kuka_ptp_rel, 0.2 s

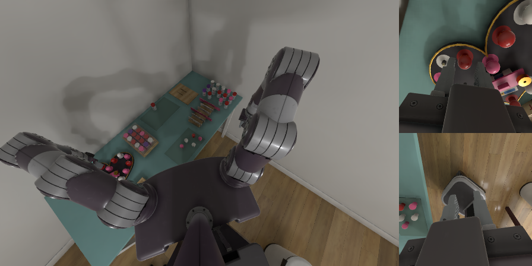R joints 40 11 45 103 0 21 0, 297 -385 204, 0 0 -100, -65 -76 0, 28. L joints 47 66 11 77 0 25 -78, 373 523 65, 0 0 -100, -51 -86 0, 36. Torso joints 810. Base. Head -17 63. Camera 3 -17 885, 43 -14 -89, -30 -95 0

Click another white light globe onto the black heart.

R: PTP_REL {A1 -0.04, A2 0.03, A3 -0.02, A4 -0.04, A5 -0.03, A6 0.05, A7 0.07}
L: PTP_REL {A1 -2.24, A2 -6.91, A3 1.71, A4 6.71, A5 -0.07, A6 -1.56, A7 2.30}
L: GRIP(40.0)
